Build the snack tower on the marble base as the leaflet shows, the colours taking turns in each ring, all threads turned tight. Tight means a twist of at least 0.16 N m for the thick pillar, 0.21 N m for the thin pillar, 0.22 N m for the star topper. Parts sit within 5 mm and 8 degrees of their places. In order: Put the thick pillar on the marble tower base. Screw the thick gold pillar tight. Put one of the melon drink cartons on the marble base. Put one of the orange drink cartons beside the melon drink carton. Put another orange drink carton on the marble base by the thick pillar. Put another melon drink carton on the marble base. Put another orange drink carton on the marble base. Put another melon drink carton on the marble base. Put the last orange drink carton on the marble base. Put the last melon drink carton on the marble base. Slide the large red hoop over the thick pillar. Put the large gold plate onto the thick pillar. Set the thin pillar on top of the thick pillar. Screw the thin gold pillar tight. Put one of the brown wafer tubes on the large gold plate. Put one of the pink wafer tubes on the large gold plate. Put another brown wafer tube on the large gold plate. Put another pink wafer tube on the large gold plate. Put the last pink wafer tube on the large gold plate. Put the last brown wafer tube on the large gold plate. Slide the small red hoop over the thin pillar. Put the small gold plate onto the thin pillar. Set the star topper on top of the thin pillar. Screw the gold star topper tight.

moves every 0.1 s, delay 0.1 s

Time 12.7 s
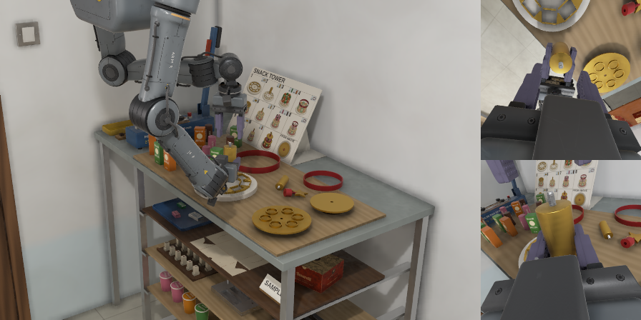C523 R493698720526505596596500474039e449627621 L492677716500600500597500474054e406629739

R499499500
hold
hold
hold
L499509500500499500500
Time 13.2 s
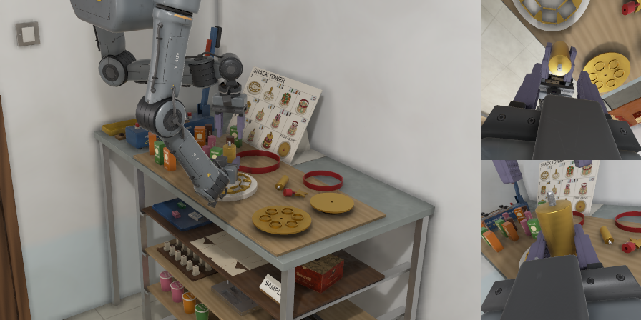C523 R493697720526500596596500474039e452628622 L492677716500600500596500474054e406629738

L498518500
R500500500 L498525499
L499527499
L500522500
L500514500500500500494
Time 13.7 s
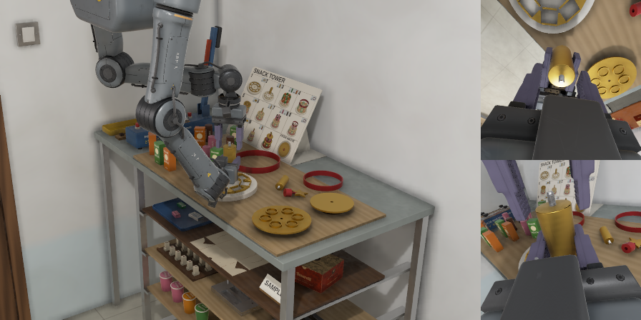C523 R493697720526500596596500474039e452628622 L491686716500600500597500474054e404630734

L500508500
L500504500
L500501500500500500494
hold
L500500500500500500494
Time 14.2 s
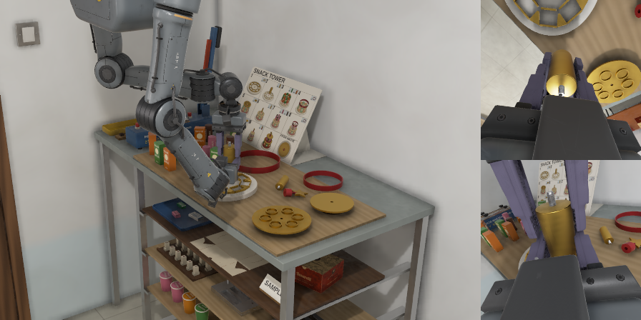C523 R493697720526500596596500474039e452628622 L491692716500600500597500475044e404630732

hold
L500500500500500500494
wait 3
R500500500500500500518
hold
hold
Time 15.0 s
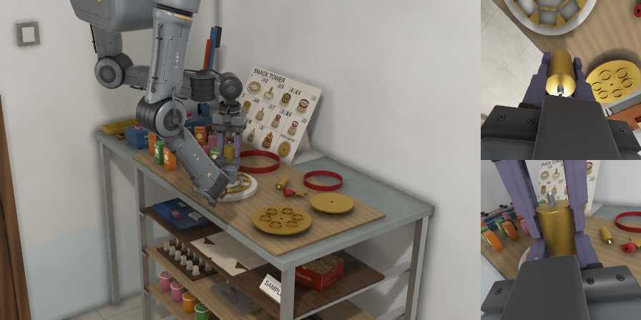C523 R493697720526500597597500474039e452628622 L491692716500600500597500474039e404630732

hold
hold
R500500500
R499500496
R497500489
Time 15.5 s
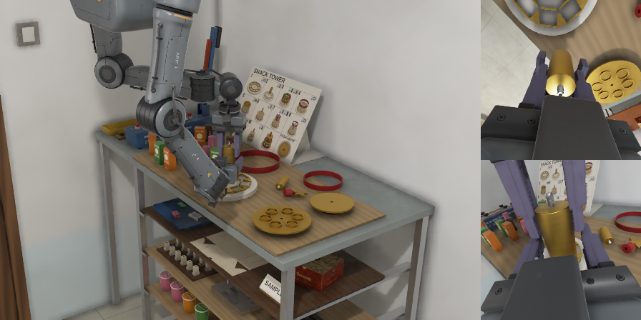C523 R493697720526500597597500474057e452628622 L491692716500600500597500474039e404630732

R495500482
R494499478
R494500479
R496500485
R498500492
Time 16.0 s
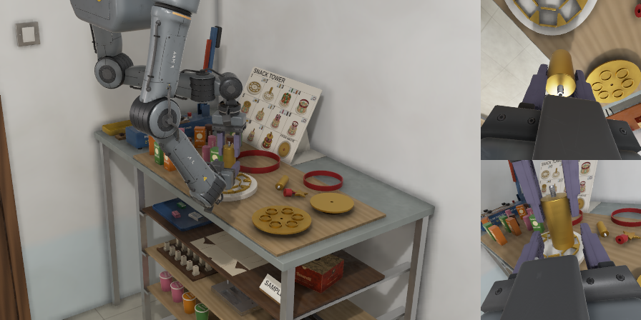C523 R490697710526501597597500474057e449626615 L491692716500600500597500474039e404630732

R499500496
hold
R500500499
Le495500502
hold
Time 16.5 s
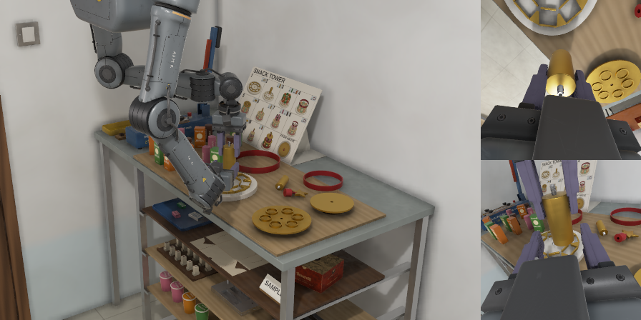C523 R489697708526500597597500474057e449626614 L491692716500600500597500474039e404630732

hold
hold
hold
R502501499496500501500 L500501503500496500500
R505502495490500503500 L499503507500489500500
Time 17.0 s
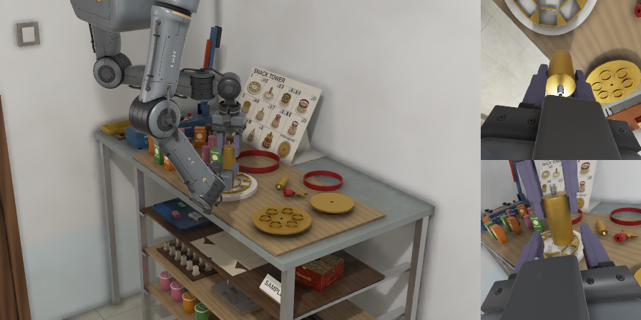C523 R490697708526501597597500474057e449626614 L491692716500600500597500475039e403630733

R510504489481500505500 L498506512500478500500
R515506484473500507500 L498510518500465500500e495501502
R518507480468500509500 L498512522500456500500
R518507479467500509500e480490494 L496513525500453500500
R519507477467501509500 L497513524500453500500
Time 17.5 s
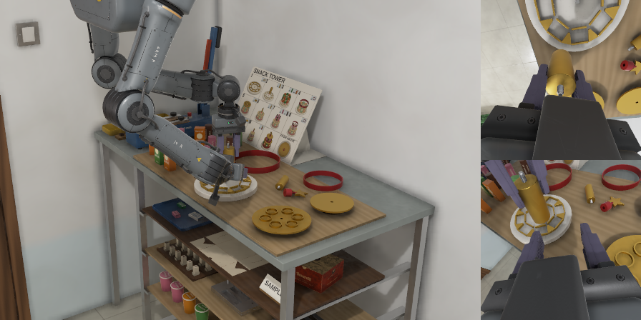C523 R497700700523547585597500474057e435620607 L490697725500600500594500535039e401630733

R519506475466502509500 L497513526500452500500
R521505473467504509500 L498512525500452500500
R522504470468507510500 L497513524500453500500
R525503468470512511500 L498513524501454500500e508498491
R529501466474517511500 L498512524501456500500e510498491
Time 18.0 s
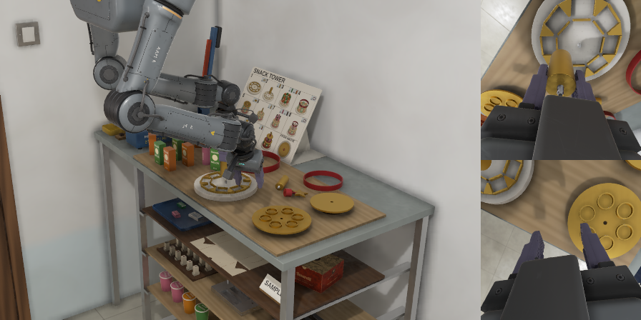C523 R509702685515590540594500465057e435620609 L488705739500600499529501596039e403630727

R530500465481523510500 L498511521500462500500e512498490
R531500466488529508500 L498510514500471500500e510498492
R531500468492532506500 L499509509500481500500e507498496
R531499470495533505500 L500508506500490500500
R531499470497534504500 L500506502
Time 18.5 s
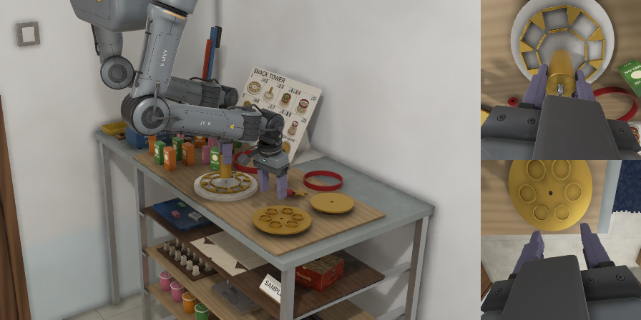C523 R525702666510599508564500424057e443625618 L487711748500600499472501596039e408629722

R530499470498534504500 L500504499
R529498471498534504500 L500503500500500500500
R529498472498533504500
R527498474499530504500
R522498478499525503500
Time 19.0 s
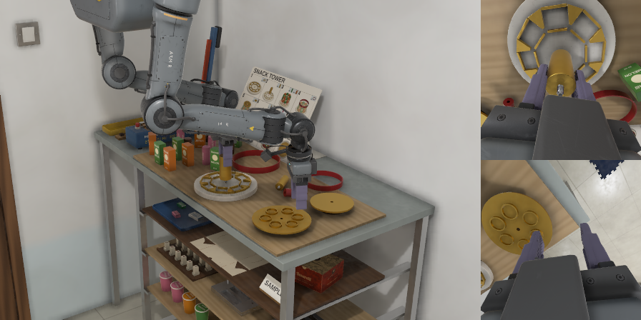C523 R542701650503600501505500400057e452629629 L487712748501600499471501596039e409628722

R515499485499518502500
R510500490500512501500
R506500494500507501500
R504499497500503500500
R502500498500501500500
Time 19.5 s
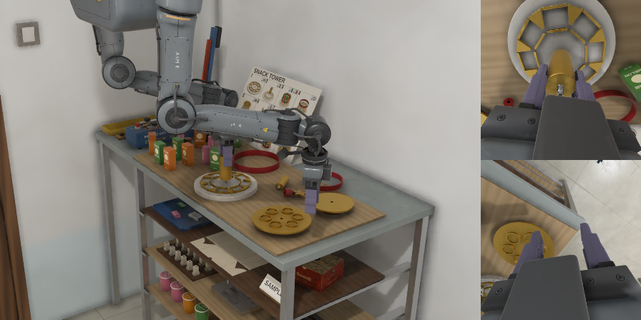C523 R548701644500600500478500402057e459630633 L487712748501600499471501596039e409628722

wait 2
R500500500
hold
L500501500
L500505500501500500500
L500506499
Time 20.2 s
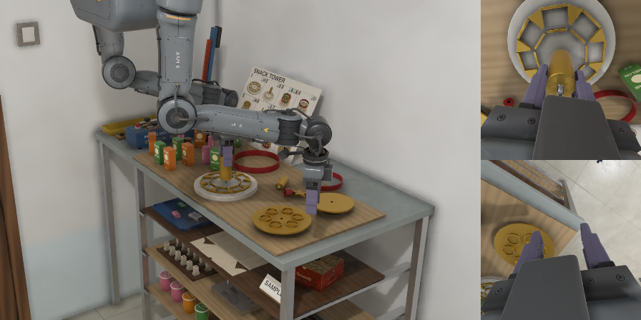C523 R548701643500600500478500403057e460630633 L487712748501600499471501596039e409628722

L500505499
Le499501503
hold
hold
hold
